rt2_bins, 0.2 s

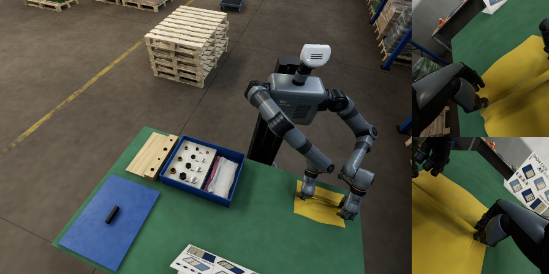R 468 115 857, 2 -1 -100, 97 -25 2, 0, tips 16 32 124, 23 47 124, 6 49 124, -13 47 121. L 537 281 880, -8 2 -100, -97 24 8, 26, tips 17 -26 123, 25 -68 124, 6 -68 125, -15 -69 121. Base. Camera 1079 -400 1985, -65 -5 -76, -11 99 3

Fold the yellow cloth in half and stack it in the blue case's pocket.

0 128 128 128 128 128 128 254 128 128 128 128 128 128 128 128 128 128 128 128 137 126 127 129 132 128 186 128 128 128 128 128 128 128 128 128 128 128 128 128 128 128
